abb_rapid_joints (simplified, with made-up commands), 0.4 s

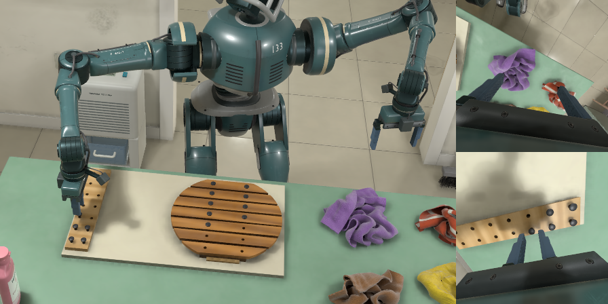R joints 106 80 -116 82 -86 80 -75, 418 -545 852, 0 0 -100, 97 -25 0, 27. L joints -30 129 32 100 122 -80 28, 437 338 1018, 0 0 -100, 0 100 0, 110. Torso joints 323. Base. Camera 1766 -457 2218, -73 18 -66, 18 98 6
T_ROB_R: MoveAbsJ [106.3,79.8,-116.4,82.0,-85.6,80.2,-74.5], v10, fine, tool0;
T_ROB_R: g_MoveTo 26.7;
T_ROB_L: MoveAbsJ [-30.1,129.1,31.7,100.1,122.1,-80.3,28.0], v10, fine, tool0;
T_ROB_L: g_MoveTo 110.0;
Set_torso [323.5];
Set_base [0.0,0.0,0.0];

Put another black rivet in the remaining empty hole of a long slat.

T_ROB_R: MoveAbsJ [104.1,79.5,-116.9,81.9,-85.5,77.6,-74.4], v50, fine, tool0;
Set_base [0.0,-0.1,0.0];
